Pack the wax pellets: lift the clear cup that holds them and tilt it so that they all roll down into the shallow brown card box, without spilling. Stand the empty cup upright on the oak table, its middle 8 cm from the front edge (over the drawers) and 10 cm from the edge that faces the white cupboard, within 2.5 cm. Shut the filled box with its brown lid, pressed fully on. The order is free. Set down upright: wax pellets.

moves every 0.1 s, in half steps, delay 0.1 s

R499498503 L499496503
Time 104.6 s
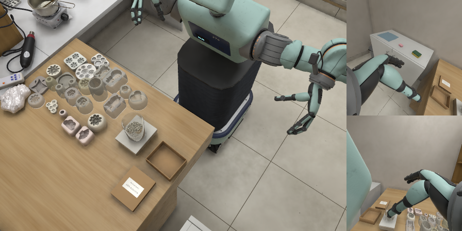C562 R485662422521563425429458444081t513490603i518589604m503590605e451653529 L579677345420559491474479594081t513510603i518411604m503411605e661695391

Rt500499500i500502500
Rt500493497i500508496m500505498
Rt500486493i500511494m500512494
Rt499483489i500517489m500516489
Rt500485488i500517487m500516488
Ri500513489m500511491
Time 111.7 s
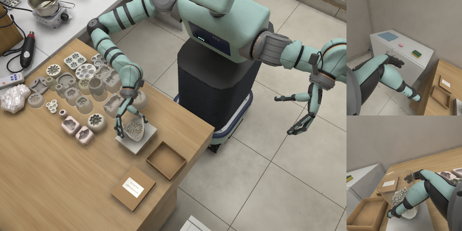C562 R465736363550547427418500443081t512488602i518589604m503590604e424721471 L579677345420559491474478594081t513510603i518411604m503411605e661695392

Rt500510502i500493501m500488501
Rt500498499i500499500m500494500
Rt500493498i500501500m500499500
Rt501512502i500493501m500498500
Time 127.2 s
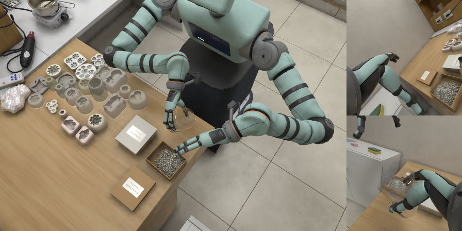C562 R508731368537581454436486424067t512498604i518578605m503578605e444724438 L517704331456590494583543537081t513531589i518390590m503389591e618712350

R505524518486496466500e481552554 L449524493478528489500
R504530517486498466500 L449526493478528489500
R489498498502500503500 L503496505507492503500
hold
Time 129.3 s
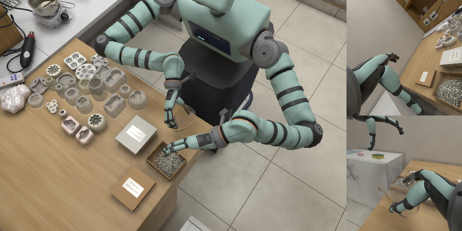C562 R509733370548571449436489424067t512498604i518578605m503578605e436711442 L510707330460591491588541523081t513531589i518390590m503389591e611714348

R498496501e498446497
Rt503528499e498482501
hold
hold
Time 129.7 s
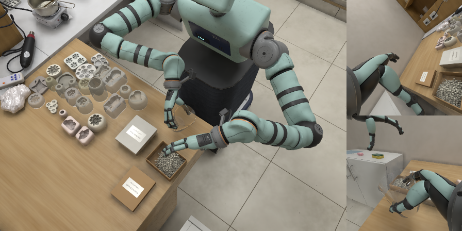C562 R509733370548571449436490424067t512498604i518578605m503578605e436699441 L510707330460591491588541523081t513531589i518390590m503389591e611714348

R502502506499498496500 L494498502496504498500
R502506506496494491500e488536518 L486498500493508497500
R501514509494488485500e481562532 L472502498488514493500
R501522512494486477500e479578544 L461504495483520492500
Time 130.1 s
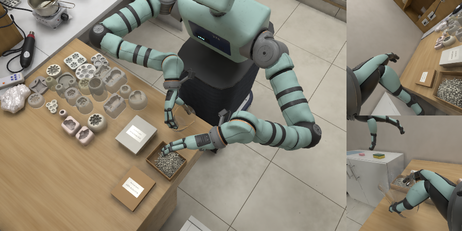C562 R509734370552569450437491423067t514498604i518578605m503578605e435702443 L509708329461591490589541519081t513531589i518390590m503389591e609714348

R501526512491484472500t500528499e482582551 L455508494480524492500
R503526512491482472500e486570553 L454510493479526490500
R503526512491486477500e490552546 L454514493478526489500
R502526511492488481500 L452518494478526489500
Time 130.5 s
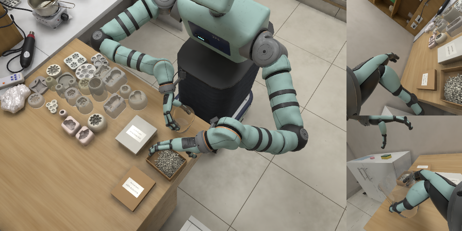C562 R510739372569556454446498416067t513498604i518578605m503578605e431718453 L499710327465592484593535498081t513531589i518390590m503389591e598715345

R502524506497492488500 L452522494479526490500
R499520503 L452526494479526490500
R501514502 L452532494479524490500
R501508502t501521500i500487500m500492499 L454534493477524491500
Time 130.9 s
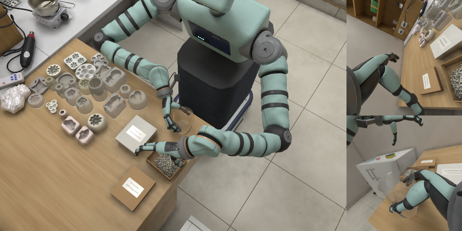C562 R511745374577547457451500413067t513498604i518578605m503578605e430725458 L489716325468592476593525474081t513531589i518390590m503389591e585716345

Rt500507501i500495501m500497500 L454538493477526491500
Rt500499500i500501500m500501500 L455542494479526490500
Rt500499500i500501500m500501500 L454548493479524490500
Rt500499500i500501500m500502500 L456550492479522490500
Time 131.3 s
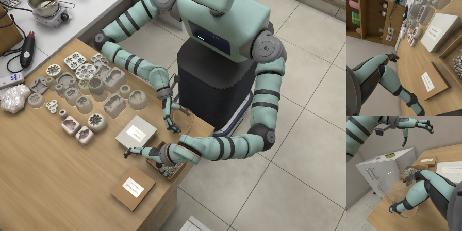C562 R511746374577547457451500413070t513497604i518579605m503579605e431726459 L478725322469589467587512452081t513531589i518390590m503389591e573717347

Rt500498500i500502500m500502500 L462552487483518492500
Rt499495500i500506500m500506500 L469554483489512495500
Rt500490497i500512497m500511499 L475554481494506499500
Rt500486494i500515495m500515496 L481548479
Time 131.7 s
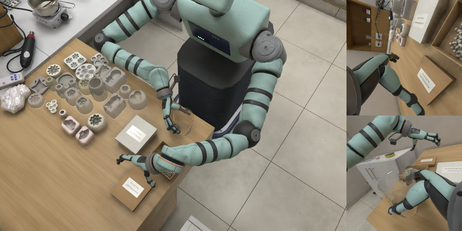C562 R511746374577547457451500413076t513494604i518583605m503582605e431726459 L469737319470587461580501439081t513531589i518390590m503389591e562719350

Rt500490495i500511495m500512496 L488536482
L493522490
R498494504 L499508498
R493490507 L501500502
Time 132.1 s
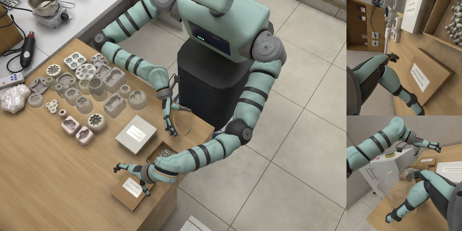C562 R511746374577547457451500413081t513482599i518597600m503596601e431726459 L466746315469587461579501439081t513531589i518390590m503389591e557721353

R480480516
R464470522
R450460529e466448545 L502496503499500498500
R439454535501502502500e463434556
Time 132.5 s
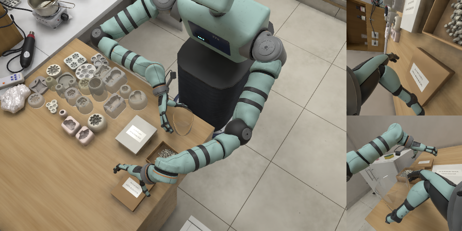C562 R506742376577547456451500413081t512481599i518597600m503597601e427722463 L465747315469587461579501439081t513531589i518390590m503389591e557721353

R432450535502506503500e467426561
R428448532503508505500e473420567
R423448533505508507500e481416571
R422446534506510508500
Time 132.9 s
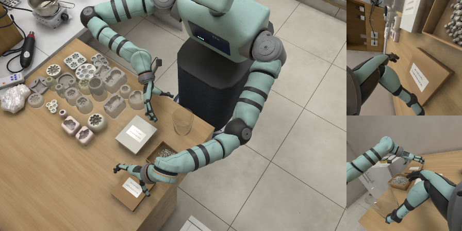C562 R491733384574550454447500415081t512481599i518597600m503597601e420706477 L465747315470587460579500439081t513531589i518390590m503389591e557721353

R427450531506510508500
R433454526506508508500
R450466519505506507500 L503496501
R470476513502506503500
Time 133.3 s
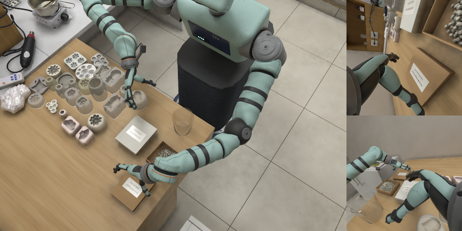C562 R474722390567556451441500419081t512481599i518597600m503597601e419689493 L465747315470587460579500439081t513531589i518390590m503389591e557721353

R486488507
hold
hold
hold
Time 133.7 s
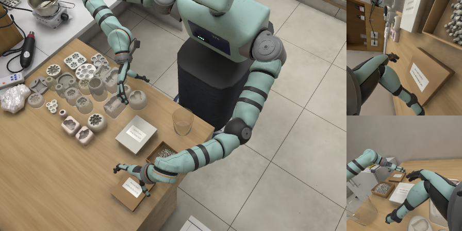C562 R469720392565557450439500421081t512481599i518597600m503597601e420686497 L465747315470587460579500439081t513531589i518390590m503389591e557721353

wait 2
R504498499 L505492504
hold
L504494502
hold
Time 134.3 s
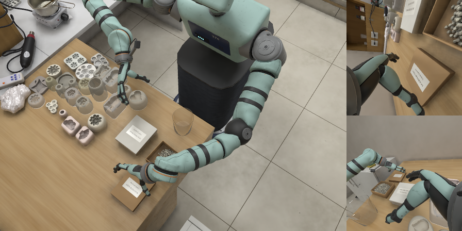C562 R470720392565557450439500421081t512481599i518597600m503597601e420686497 L466746315470587460579500439081t513531589i518390590m503389591e557721353

hold
L503498501t500500501m500501501
L503506501t500497503i500501500m500501500
L503514501i500502502m500502501
L503526501501498502500t500498502m500502502
L503534501i500500501m500500501
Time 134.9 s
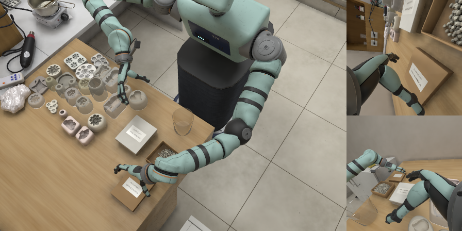C562 R470720392565557450439500421081t512481599i518597600m503597601e420686497 L466748315470587460579500439081t513529591i518391590m503391591e557721353

L503532501t500497502i500502501m500502501
L503526501t500499501i500501501m500501500
R504496502 L504516502t500499501i500504502m500502501
L502506503t500501500i500502502m500502502
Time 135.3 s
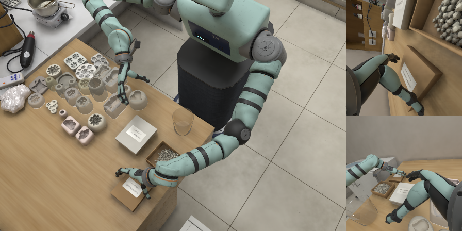C562 R470720392565557450439500421081t512481599i518597600m503597601e420686497 L466756314470587461580500440081t513527593i518393592m503392593e557725354

L502500503t500499500i500502501m500500501
Lt500496503i500503502m500502501
Lt500500499i500501500m500501500
Lt500498501i500502501
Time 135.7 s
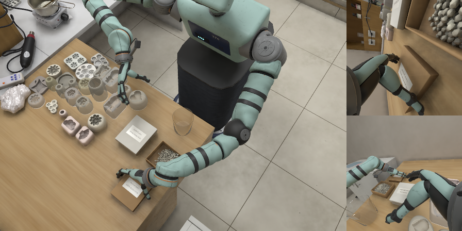C562 R470720392565557450439500421081t512481599i518597600m503597601e420686497 L466757314470587461580500440081t513526594i518396594m503394594e557726355

Lt500499502i500503503m500504504
Lt500493505i500508506m500509507
Lt500491506i500508506m500510507
Lt500497503i500501500m500500499
Lt500499500i500501499m500498497
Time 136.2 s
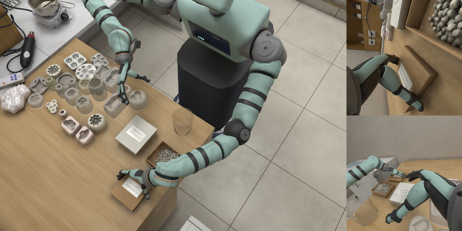C562 R470720392565557450439500421081t512481599i518597600m503597601e420686497 L466757315470587461580501440081t513522597i517400598m503401600e557726355

Lm500497497
Lt500497500i500504502m500502501
Lt500496502i500504503
Lt500495502i500505503
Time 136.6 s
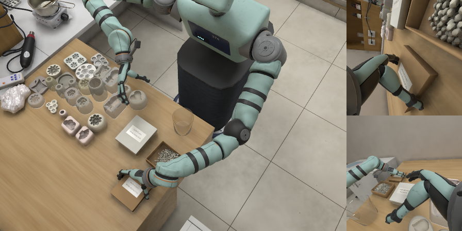C562 R470720392565557450439500421081t512481599i518597600m503597601e420686497 L466757314470587461580500440081t513521597i518401597m503399598e557726355

Lt501494503i500506503m500502501
Lt501493503i500507503m500503501
Lt500492503
Li500507503m500503501
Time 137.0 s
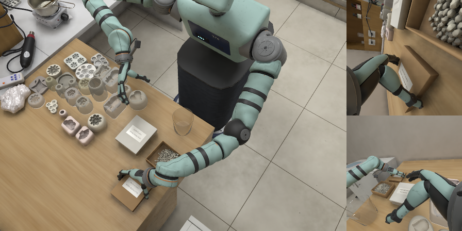C562 R470720392565557450439500421081t512481599i518597600m503597601e420686497 L466757315469587461580501440081t513519598i517402598m503402599e557726355

Li500508503
hold
L503498501m500503501
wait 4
L501494502497500499500
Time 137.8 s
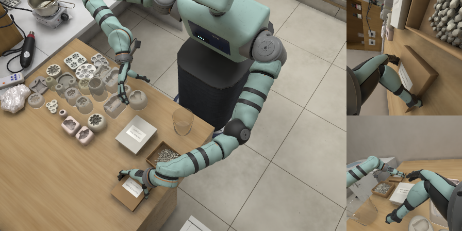C562 R470720392565557450439500421081t512481599i518597600m503597601e420686497 L466757314469587461580501439081t513518598i517403598m503403600e557726355

L501490502
L504480502
L504470502
L502464503
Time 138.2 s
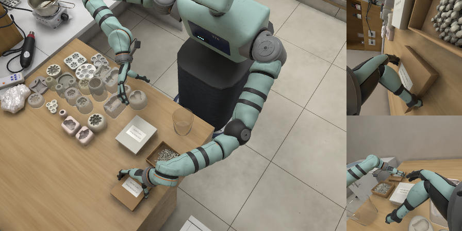C562 R470720392565557450439500421081t512481599i518597600m503597601e420686496 L466754314470586460580500439081t513518598i518403599m503403600e557725354

L502462503
L503468501
L503476501
hold
